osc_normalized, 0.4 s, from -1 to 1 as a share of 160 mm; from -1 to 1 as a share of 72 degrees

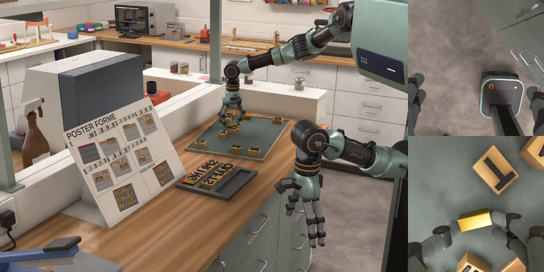R 330 -693 31, 0 0 -100, 100 9 0, 39, tips 0 -29 146, 12 26 147, -12 28 147. L 497 281 107, 0 0 -100, 0 -100 0, 126, tips 0 75 145, 12 -74 147, -12 -74 147. Base. Camera 1047 1246 760, -27 -89 -36, -96 29 0

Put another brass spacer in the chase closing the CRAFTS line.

[-0.001, 0.004, 0.016, 0.000, 0.000, 0.000, 0.56, 0.000, 0.045, -0.011, 0.000, -0.051, -0.011, 0.000, -0.036, -0.006, 0.000, 0.000, 0.000, 0.000, 0.000, 0.000, -1.00, 0.000, 0.000, 0.000, 0.000, 0.000, 0.000, 0.000, 0.000, 0.000, 0.000, 0.000, 0.000]
